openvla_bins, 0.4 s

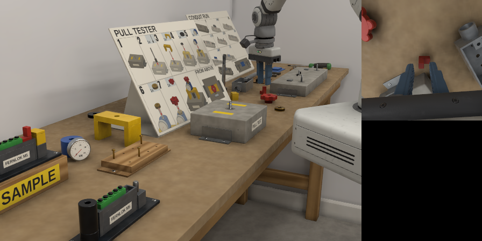R 295 -141 1608, 5 95 32, -59 -23 77, 25. Camera 362, 0 -96 -28

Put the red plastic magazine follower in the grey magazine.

130 143 133 122 134 138 58
